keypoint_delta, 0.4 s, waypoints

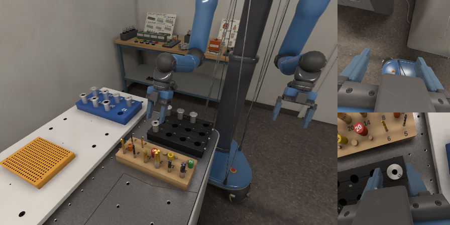R -49 461 581, -18 92 -33, -87 0 49, 50. L 474 436 542, -16 93 -34, -91 0 42, 94. Base. Camera 1449, 1 60 80, 100 -1 0

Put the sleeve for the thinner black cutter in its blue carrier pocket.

R500529500501500499501500499 L500500500 B500500500
